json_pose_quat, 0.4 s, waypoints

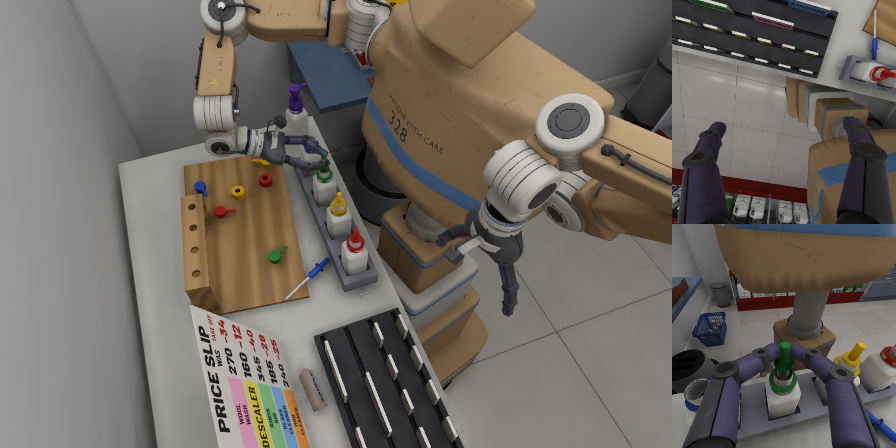R 195 -201 1038, -81 46 -36, 49 87 1, 6, tips 0 -11 145, 0 12 146. L 220 269 1206, 0 0 -100, 0 -100 0, 126, tips 0 75 146, 0 -74 147. Base. Camera 608 443 1876, -32 -46 -83, -82 57 0
{"right": {"position": [0.195, -0.201, 1.038], "rotation": [0.545, -0.206, -0.799, -0.148], "gripper": 0.006, "thumb": [0.000, -0.011, 0.145], "index": [0.000, 0.012, 0.146]}, "left": {"position": [0.220, 0.269, 1.206], "rotation": [0.001, 1.000, 0.000, 0.000], "gripper": 0.126, "thumb": [0.000, 0.075, 0.146], "index": [0.000, -0.074, 0.147]}, "base": [0.000, 0.000, 0.000]}

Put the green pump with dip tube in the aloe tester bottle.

{"right": {"position": [0.196, -0.202, 1.018], "rotation": [0.542, -0.207, -0.801, -0.148], "gripper": 0.000, "thumb": [0.000, 0.002, 0.139], "index": [0.000, -0.009, 0.136]}}
